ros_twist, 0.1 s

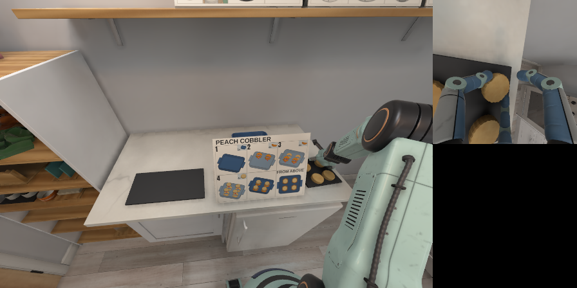R 518 -428 40, 48 -43 -77, -29 -90 32, 52, tips 0 -33 147, 29 16 147, -30 18 147. Base. Camera 52 203 656, 72 -7 -69, -9 -100 0

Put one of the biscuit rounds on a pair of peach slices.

twist: {linear: {x: 0.000, y: 0.000, z: 0.000}, angular: {x: 0.00, y: 0.00, z: 0.00}}
gripper: {position: 0.049}
thumb: {thumb_x: 0.000, thumb_y: 0.000, thumb_z: 0.000}
index: {index_x: 0.000, index_y: 0.000, index_z: 0.000}
middle: {middle_x: 0.000, middle_y: 0.000, middle_z: 0.000}
cmd_vel: {linear: {x: 0.000, y: 0.000}, angular: {z: 0.00}}
